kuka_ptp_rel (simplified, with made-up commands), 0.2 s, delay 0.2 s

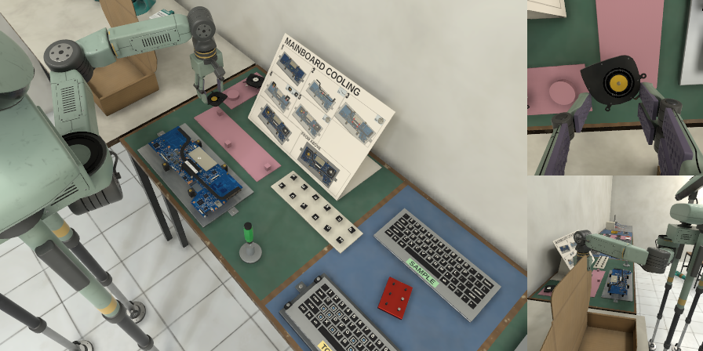R joints -75 101 84 98 79 94 69, 695 218 89, 1 1 -100, -100 6 -1, 56. Torso joints 616. Base. Camera 193 -644 974, 38 45 -81, 77 -64 0

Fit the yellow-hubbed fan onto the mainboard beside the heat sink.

PTP_REL {A1 -7.31, A2 1.49, A3 -1.50, A4 9.46, A5 -2.61, A6 -2.06, A7 -19.82}
GRIP(48.0)
